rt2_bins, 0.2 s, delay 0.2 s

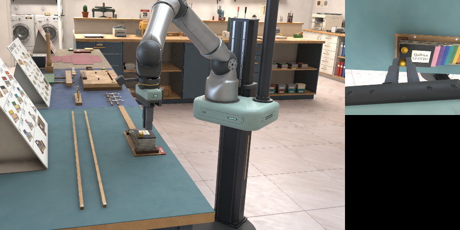R 641 81 95, 0 0 -100, -50 -87 0, 14. Camera 1545 837 471, -78 -57 -28, -60 80 4

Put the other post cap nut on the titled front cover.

0 127 129 128 128 127 135 232
